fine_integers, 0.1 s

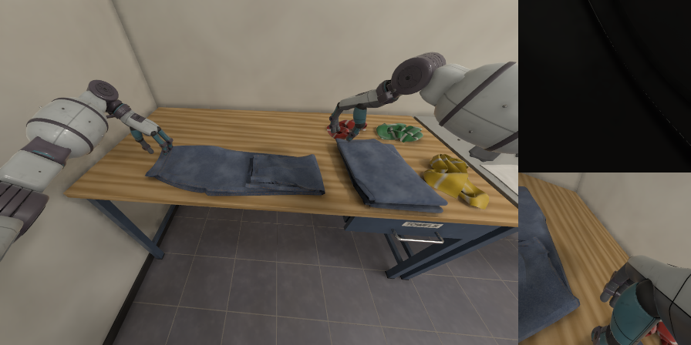R 823 -254 977, 1 0 -100, 81 58 1, 45, tips 21 25 153, 29 91 155, 6 91 154. L 792 496 866, 0 -5 -100, 0 100 -5, 48, tips 22 -24 153, 30 -92 155, 6 -93 155. Base. Head 5 45. Camera 236 7 1326, 70 6 -71, 9 -100 0
82258,-25354,97702,14379,27894,91,4512,2134,2532,15324,2942,9059,15461,611,9108,15446,79166,49604,86636,47,31399,-799,4804,2153,-2406,15330,2993,-9227,15455,575,-9274,15479,0,0,0,875,7854

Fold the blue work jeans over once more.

82265,-25329,97703,14378,27894,88,4534,2139,2543,15326,2946,9066,15459,614,9116,15442,79083,49396,85936,38,31400,-804,6690,2153,-1306,15330,2993,-10327,15455,574,-10374,15479,-2,2,0,877,7854
